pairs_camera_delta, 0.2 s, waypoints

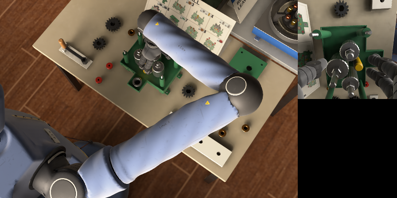R 28 -171 1645, 5 27 96, -67 73 -17, 85, tips 0 -54 176, 15 53 178, -15 53 178. Base. Camera 2509, -5 -27 -96

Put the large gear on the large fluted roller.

position x=-18 y=-33 z=-35 rotation rx=-0.4 ry=+0.8 rz=+2.9 grip=+1 thumb thumb_x=+0 thumb_y=+0 thumb_z=+0 index index_x=+0 index_y=+0 index_z=+0 middle middle_x=+0 middle_y=+0 middle_z=+0 | base forward=+0 left=+0 turn_left=+0.0
